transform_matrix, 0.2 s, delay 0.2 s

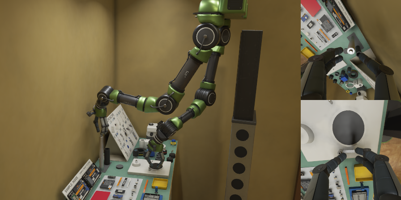R 341 134 841, 0 0 -100, -98 -18 0, 21, tips 0 -19 146, 12 19 147, -12 18 146. L 651 203 1028, -4 2 -100, 87 -50 -5, 38, tips 0 28 146, 12 -27 147, -12 -27 147. Base. Camera -105 1579 1591, 31 -92 -23, -95 -32 3
right matrix: 0.175 -0.985 -0.003 0.341 -0.985 -0.175 0.002 0.134 -0.003 0.002 -1.000 0.841; gripper: 0.021; thumb: 0.000 -0.019 0.146; index: 0.012 0.019 0.147; middle: -0.012 0.018 0.146
left matrix: 0.500 0.865 -0.042 0.651 0.866 -0.499 0.021 0.203 -0.003 -0.047 -0.999 1.028; gripper: 0.038; thumb: 0.000 0.028 0.146; index: 0.012 -0.027 0.147; middle: -0.012 -0.027 0.147
base: 0.000 0.000 0.000

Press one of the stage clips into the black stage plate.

right matrix: 0.182 -0.983 0.001 0.348 -0.983 -0.182 0.001 0.135 -0.001 -0.001 -1.000 0.840; thumb: 0.000 -0.020 0.146; middle: -0.012 0.018 0.147
left matrix: 0.500 0.865 -0.042 0.651 0.866 -0.499 0.022 0.203 -0.002 -0.047 -0.999 1.028
